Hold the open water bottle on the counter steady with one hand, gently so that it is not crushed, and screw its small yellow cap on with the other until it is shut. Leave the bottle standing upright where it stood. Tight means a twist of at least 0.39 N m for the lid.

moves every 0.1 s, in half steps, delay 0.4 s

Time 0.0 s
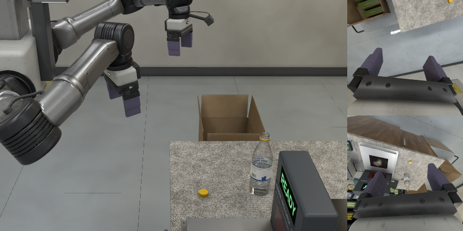C528 R472643530508599507452497588094e433620456 L508649643505600493460496408094e460622711

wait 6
R500502500 L500502500
R500512500e500512500 L500512500e500512500
R500528500e500528500 L500528500e500528500
R500542500e500540500 L500542500e500540500
R500548500e500544498 L500548500e500544502
R500546500e500544498 L500546500e500544502
R500540500e500540500 L500540500e500540500
R500530500e500536502 L500530500e500536498
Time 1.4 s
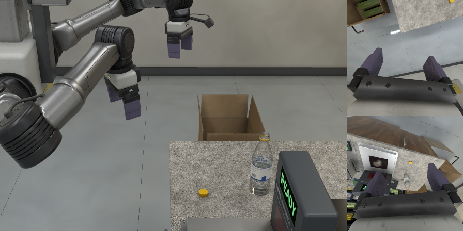C528 R472645530509599508452497588094e433623456 L509651642506600493460496408094e460625711

R500514500e500520502
R500502500
hold
hold
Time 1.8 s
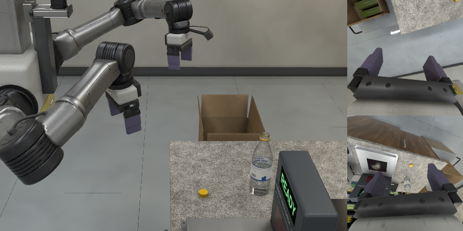C528 R472655530509599508452497588094e433632456 L509661642505600493460496408094e460635711

hold
R512506505502496492500 L506504494496502498500
R529510511503492482500 L513504485492502494500
R543516516503490476500 L519506479489504491500
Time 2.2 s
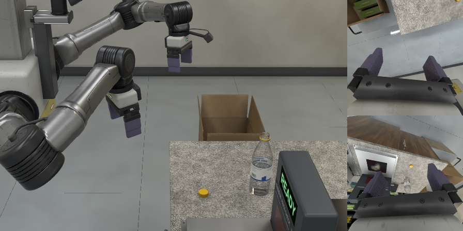C528 R472658530509599507452497588094e433635456 L509664642506600493460496408094e460637711

R553520521502486470500 L525508473487506489500
R557522525500484466500 L529508470485506487500
R557522525500484466496 L527506471485506487500
R559524527500482466500 L527508471485506487500
